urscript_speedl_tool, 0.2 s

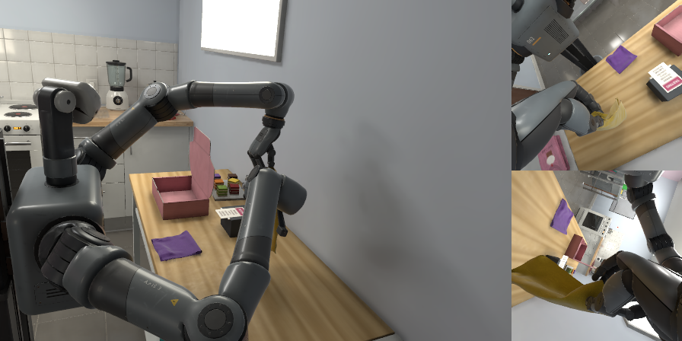R 61 392 964, 32 34 88, -94 0 34, 35, tips 17 23 123, 26 73 124, 6 77 124, -15 75 121. L 70 341 1035, 43 88 20, 79 -48 38, 0, tips 17 -42 123, 24 -55 124, 6 -52 125, -13 -48 121. Base. Camera 1478, 3 32 95, 100 -9 0

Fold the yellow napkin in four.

speedl(in_tool([0.009, -0.013, -0.006, -0.24, 0.06, -0.08]), a=5) # right
rq_move(169) # right
set_thumb([-0.003, 0.013, 0.001]) # right
set_index([0.000, -0.009, 0.003]) # right
set_middle([0.000, -0.018, 0.003]) # right
set_ring([0.001, -0.015, 0.000]) # right
speedl(in_tool([0.002, -0.001, -0.001, 0.02, -0.24, 0.44]), a=5) # left
rq_move(255) # left
set_thumb([0.000, 0.000, 0.000]) # left
set_index([0.000, 0.000, 0.000]) # left
set_middle([0.000, 0.000, 0.000]) # left
set_ring([0.000, 0.000, 0.000]) # left
set_base([0.000, 0.000, 0.00])
